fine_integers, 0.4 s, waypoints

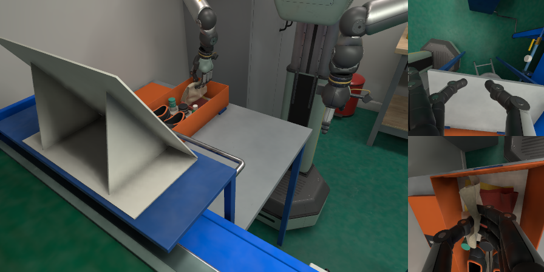R 376 -357 126, 1 -29 -96, 1 96 -29, 1, tips 0 -9 144, 23 5 145, 0 10 147, -23 5 146. L 483 244 184, 0 -1 -100, 100 9 0, 32, tips 0 26 145, 23 -102 130, 0 -24 147, -23 -103 129. Base. Camera 1274 372 711, -62 -49 -61, -59 80 -5
37576,-35663,12571,114,30998,-4562,134,0,-855,14402,2303,515,14539,0,1049,14709,-2303,535,14572,48270,24369,18392,21190,23161,-100,3241,0,2596,14498,2303,-10154,13021,0,-2415,14685,-2303,-10281,12904,0,0,0

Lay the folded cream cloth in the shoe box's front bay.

37555,-34042,11007,126,31116,-3891,0,0,-442,14232,2303,446,14431,0,565,14561,-2303,495,14513,48278,24341,18395,21185,23156,-113,3247,0,2574,14491,2303,-10241,12965,0,-2427,14680,-2303,-10282,12920,-3,-6,-2
